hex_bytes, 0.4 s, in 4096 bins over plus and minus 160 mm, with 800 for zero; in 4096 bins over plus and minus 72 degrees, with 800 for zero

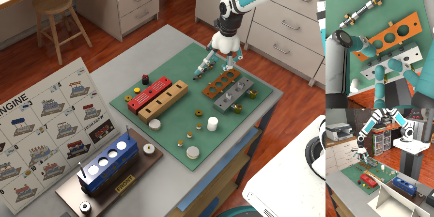R 232 844 900, 0 100 0, 77 0 -64, 29, tips 0 -22 132, 112 -37 129, 13 18 132, -13 18 133, -111 -36 131. Base. Camera 951, 1 78 63, 100 -1 0

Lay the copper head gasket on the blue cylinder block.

86680F9507FA7F9865D19800800800800800800800800800800800800800800800800800800
